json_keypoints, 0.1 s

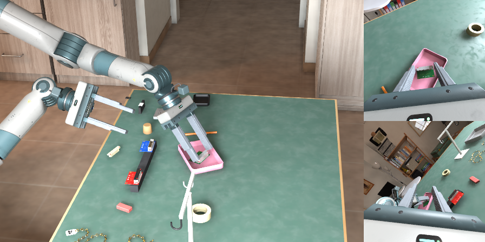R 638 -25 182, 94 -28 -21, -33 -48 -81, 50. L 843 51 29, 51 -30 -80, -50 -87 0, 64. Camera 930 -1487 1042, -8 86 -51, 100 7 -4
{"right": {"points": [525.5, 8.0, 207.8, 649.4, -8.2, 211.1, 626.5, -42.3, 153.9]}, "left": {"points": [781.9, 87.2, 125.6, 822.5, 15.0, 29.2, 864.4, 87.6, 28.9]}}

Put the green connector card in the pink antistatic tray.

{"right": {"points": [525.5, 8.0, 207.7, 649.4, -8.2, 211.0, 626.5, -42.3, 153.8]}, "left": {"points": [780.2, 88.2, 151.0, 820.8, 16.0, 54.5, 862.6, 88.7, 54.2]}}
